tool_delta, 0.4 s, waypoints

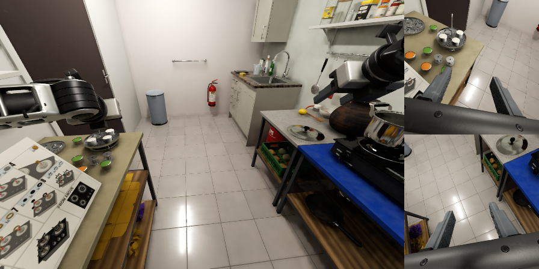R 350 132 394, 8 71 70, 99 0 -12, 57. L -309 207 432, -35 55 76, 91 1 42, 64. Base. Camera 538, 0 53 85, 100 0 0

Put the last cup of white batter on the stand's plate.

R500500500 L500500500 B500500608
